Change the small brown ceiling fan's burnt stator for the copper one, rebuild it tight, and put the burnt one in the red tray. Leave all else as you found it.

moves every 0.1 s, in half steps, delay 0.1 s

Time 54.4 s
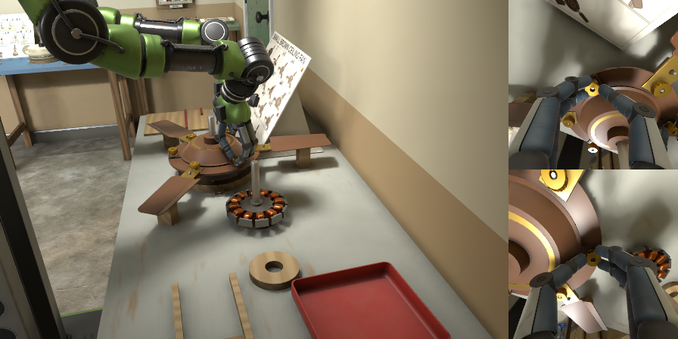C526 R491610486507600498590493457012t500483644i512511646m488512646e430526441 L485608529494600505568507427011t500516644i512489646m488486646e392531535

R495498494498384504500t500505499i500496499m500496499
R495498494t500499500i500501500m500501500
Rt500498500i500501499m500502499 L500494494500496497500
Rt500497500i500501499m500502499
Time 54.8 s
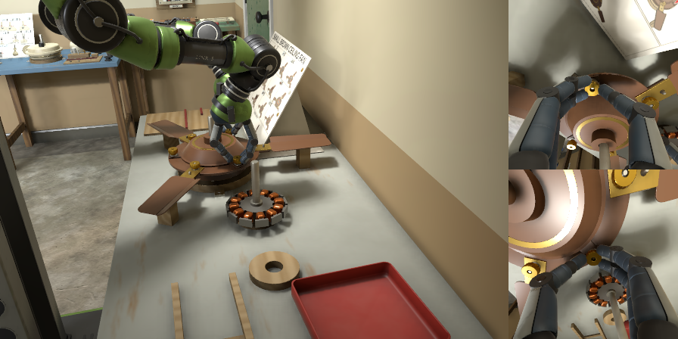C526 R490609486505600501600495505016t500482644i512515647m488515646e434524445 L485608529495600503577506437011t500516644i512489647m488486646e390531535

hold
Rt500500499
Rt500502500
Ri500497499
R500498497501510499500m500499500
R499494499501550499500t500501500 L500498497500500500500i500518491
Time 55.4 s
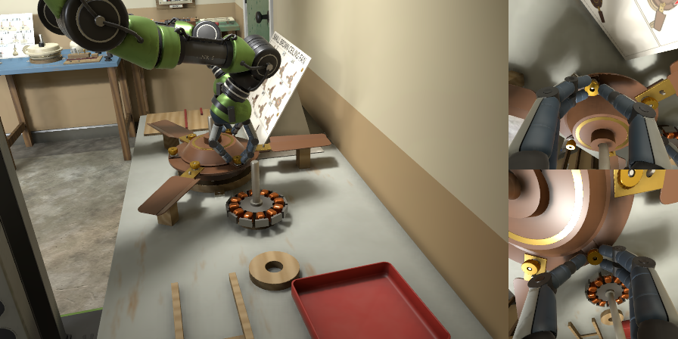C526 R490610486504600500600496507018t500482644i512516646m488516646e434524445 L485608529496600503577505437011t500516644i512489647m488486646e390531535

R500490500500598497500i500496499 L500502497t500486494i500514493m500514494
R500488500500636500500 L499502496500502500500t500495498i500505498m500505498
R500486500500656500500 L499500496500512500500t500501500i500499500m500499500
R500488500501664501500i500497499 L499496496500552500500t500502500i500498500m500498500
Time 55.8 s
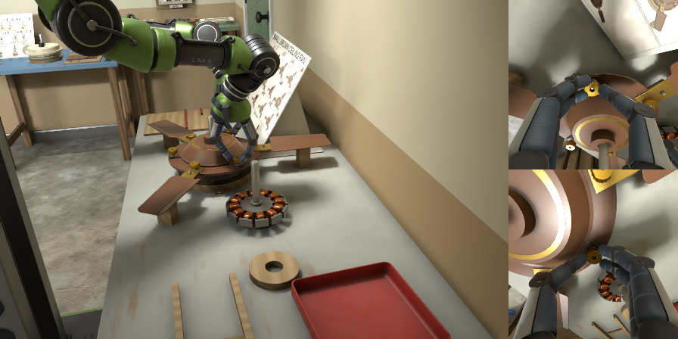C526 R490609486505600498592494461017t500482644i512515646m488516646e429527441 L485609529495600503577505437013t500516644i512487647m488485646e390531535

R500492503503668500500 L496492496500598500500t500503500i500498500m500497500
R503496503503668500500i500498499 L496490496500634500500t500503500i500498500
R503498503503668497500i500499499 L496488496500652500500
R503504503503662497500i500501500 L497490497497656500500t500499500
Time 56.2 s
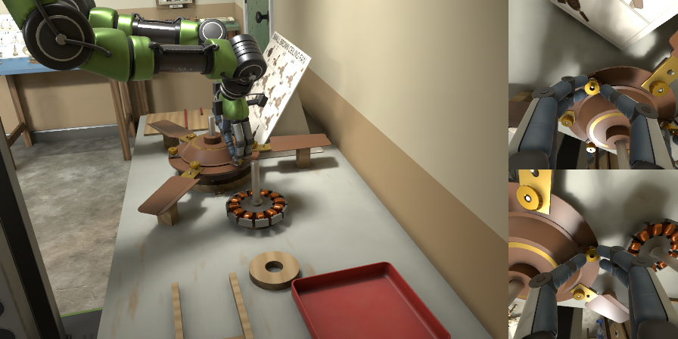C526 R490608486501600494529494405016t500481644i512512645m488516646e418530435 L485608528497600506539507408020t500520644i512483647m488482647e397530536

R501508501503654497500t500498501i500501502m500500501 L497494497499654501500t500498500
R503510503504620496500i500499502m500497501 L497500500499654501500t500499501i500496500m500498500
R501508501504576496500t500498501 L496506498499654501500t500501502i500503500m500503500
R501504501504538496500i500495500m500495500 L494508500498622504500t500498501i500506500m500505500
